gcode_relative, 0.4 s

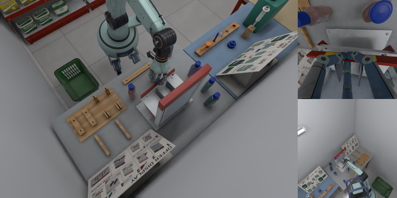R 516 33 176, 23 -17 -96, 30 95 -9, 4, tips 0 -10 145, 7 0 145, -12 7 146. Base. Camera 854 -183 975, -31 15 -94, 41 91 1

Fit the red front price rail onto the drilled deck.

G91 G1 X5.1 Y2.0 Z-4.7 A-0.1 B-0.5 C-0.1 S0.0
